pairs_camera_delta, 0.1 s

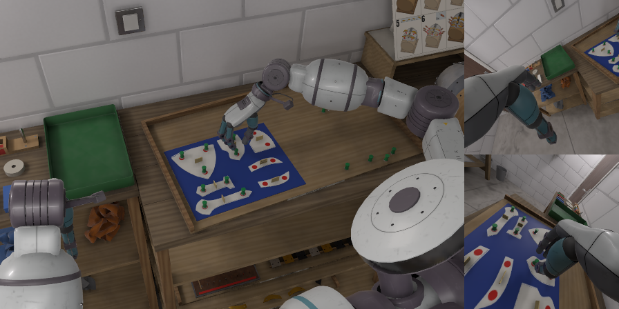R 21 -42 1626, -4 69 72, -95 21 -25, 22, tips 21 37 153, 34 80 155, 9 79 154. L -362 153 1107, -1 69 72, 45 65 -61, 119, tips 21 14 152, 30 -130 154, 6 -130 154. Base. Camera 1221, 1 -69 -72

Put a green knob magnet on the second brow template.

R: position x=+33 y=-1 z=-8 rotation rx=+0.0 ry=+2.4 rz=+2.5 grip=+1 thumb thumb_x=+0 thumb_y=+0 thumb_z=+0 index index_x=-1 index_y=+1 index_z=+0 middle middle_x=+0 middle_y=+0 middle_z=+0 | L: position x=+1 y=+0 z=-1 | base forward=+0 left=+0 turn_left=+0.0
